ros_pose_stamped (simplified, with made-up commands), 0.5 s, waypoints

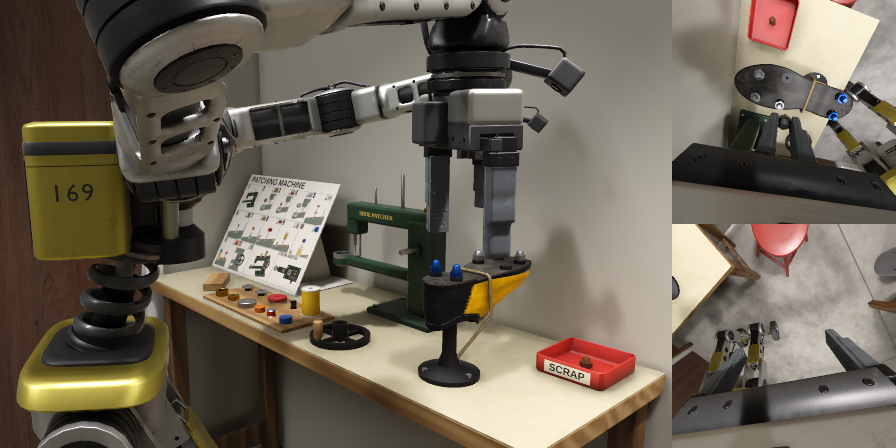R 302 -354 327, 0 0 -100, 0 -100 0, 110. L 559 112 286, -1 1 -100, -87 -49 0, 17. Base. Camera 69 -850 426, 22 96 -17, 97 -23 -1
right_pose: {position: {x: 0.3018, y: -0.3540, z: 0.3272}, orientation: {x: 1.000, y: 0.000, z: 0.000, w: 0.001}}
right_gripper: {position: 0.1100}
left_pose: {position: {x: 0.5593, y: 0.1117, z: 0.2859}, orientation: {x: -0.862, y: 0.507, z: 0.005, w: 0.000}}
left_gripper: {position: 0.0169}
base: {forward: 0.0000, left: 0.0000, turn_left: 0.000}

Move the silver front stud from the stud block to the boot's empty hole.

right_pose: {position: {x: 0.3020, y: -0.3539, z: 0.3271}, orientation: {x: 1.000, y: 0.000, z: 0.000, w: 0.000}}
left_pose: {position: {x: 0.5840, y: 0.0767, z: 0.2337}, orientation: {x: -0.867, y: 0.499, z: -0.001, w: -0.001}}
left_gripper: {position: 0.0000}
